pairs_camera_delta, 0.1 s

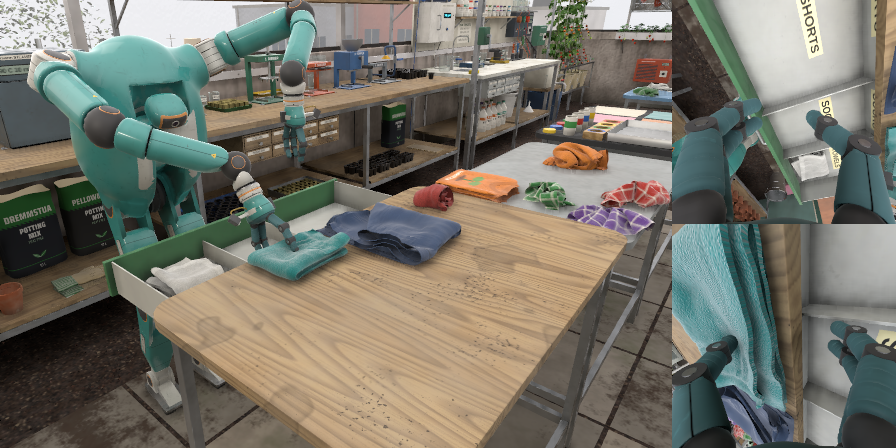R -137 68 1169, 45 89 3, -59 28 75, 103, tips 0 -61 146, 12 59 147, -12 59 147. L -118 -207 1437, 2 92 39, 45 34 -83, 49, tips 0 34 146, 12 -33 147, -12 -32 147. Base. Camera 1317, -1 -92 -39

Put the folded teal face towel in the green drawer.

R: position x=-10 y=-3 z=+8 rotation rx=-0.2 ry=+0.1 rz=-0.1 grip=-1 thumb thumb_x=+0 thumb_y=+1 thumb_z=-1 index index_x=+0 index_y=+1 index_z=+0 middle middle_x=+0 middle_y=+1 middle_z=+0 | L: position x=+0 y=+0 z=+0 grip=+1 thumb thumb_x=+0 thumb_y=+0 thumb_z=+0 index index_x=+0 index_y=+0 index_z=+0 middle middle_x=+0 middle_y=+0 middle_z=+0 | base forward=+0 left=+0 turn_left=+0.0
